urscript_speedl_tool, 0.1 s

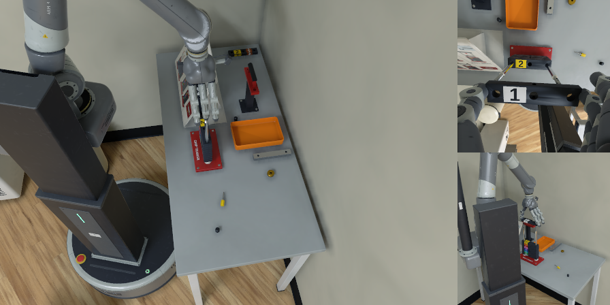R -66 887 804, 3 100 0, 18 -1 -98, 143, tips 0 -84 177, 30 94 176, 0 82 179, -30 106 171. Base. Camera 1981, 2 84 55, 100 -3 0

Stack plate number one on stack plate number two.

speedl(in_tool([0.015, -0.015, 0.004, 0.00, -0.01, 0.08]), a=5)
rq_move(41)
set_thumb([0.000, 0.000, 0.000])
set_index([0.000, 0.000, 0.000])
set_middle([0.000, 0.000, 0.000])
set_ring([0.000, 0.000, 0.000])
set_base([0.000, 0.000, 0.00])
